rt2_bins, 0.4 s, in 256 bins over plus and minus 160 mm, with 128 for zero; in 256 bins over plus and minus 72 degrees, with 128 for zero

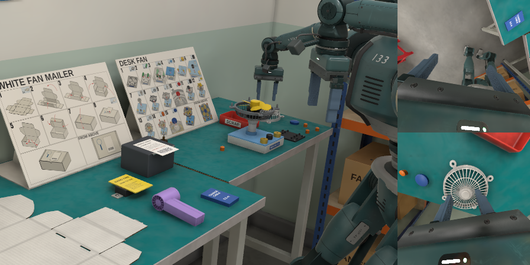R 177 -748 87, -2 0 -100, 99 -17 -1, 50. L 329 256 345, 0 0 -100, 0 -100 0, 110. Base. Camera 768 1394 679, -14 -93 -33, -99 13 8

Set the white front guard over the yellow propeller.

0 125 117 123 128 128 128 138 128 128 128 128 128 128 0 128 128 128
